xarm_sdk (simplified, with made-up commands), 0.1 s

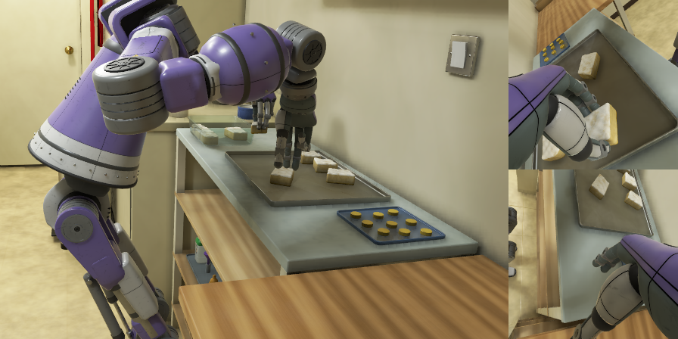R 236 -382 178, -15 -22 -97, 56 79 -26, 96, tips 15 -12 123, 23 106 124, 6 106 125, -10 40 66. L 414 254 112, 0 0 -100, 2 100 0, 39, tips 15 -19 124, 23 -73 126, 7 -73 125, -10 -42 56. Base. Camera -140 -1239 441, 33 90 -29, 94 -32 7
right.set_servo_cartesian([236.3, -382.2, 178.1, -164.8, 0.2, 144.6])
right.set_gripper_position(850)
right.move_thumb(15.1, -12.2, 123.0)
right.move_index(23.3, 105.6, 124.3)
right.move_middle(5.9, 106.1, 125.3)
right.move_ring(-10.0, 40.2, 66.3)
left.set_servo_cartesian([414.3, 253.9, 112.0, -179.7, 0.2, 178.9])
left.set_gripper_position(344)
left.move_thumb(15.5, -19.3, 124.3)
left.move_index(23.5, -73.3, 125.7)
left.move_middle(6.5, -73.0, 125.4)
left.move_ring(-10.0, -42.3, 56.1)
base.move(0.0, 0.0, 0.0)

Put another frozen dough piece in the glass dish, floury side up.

right.set_servo_cartesian([236.5, -382.4, 178.3, -164.9, 0.2, 144.6])
right.move_thumb(14.9, -11.9, 123.1)
right.move_index(22.6, 105.6, 124.3)
right.move_middle(5.4, 106.2, 125.3)
right.move_ring(-10.0, 40.2, 66.2)
left.set_servo_cartesian([451.9, 285.7, 109.9, -180.1, 0.2, 165.4])
left.set_gripper_position(212)
left.move_thumb(16.1, -33.1, 121.6)
left.move_index(22.7, -65.7, 124.5)
left.move_middle(6.3, -65.5, 123.4)
left.move_ring(-10.0, -41.6, 56.4)
base.move(0.1, 0.0, 0.0)
